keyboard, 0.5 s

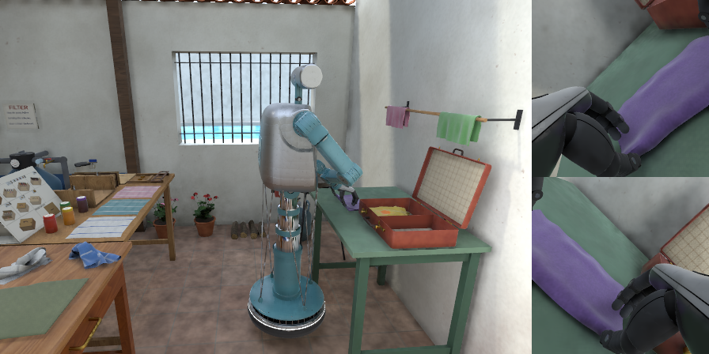R 482 645 1702, 17 98 2, 98 -17 9, 30, tips 15 24 124, 21 69 125, 4 69 125. L 465 645 1894, 17 98 2, -98 18 -9, 30, tips 15 -24 124, 21 -69 126, 4 -70 125. Base. Camera 682, 0 27 96, 100 0 0

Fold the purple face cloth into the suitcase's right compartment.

R> r36 x1 L> r35 x1
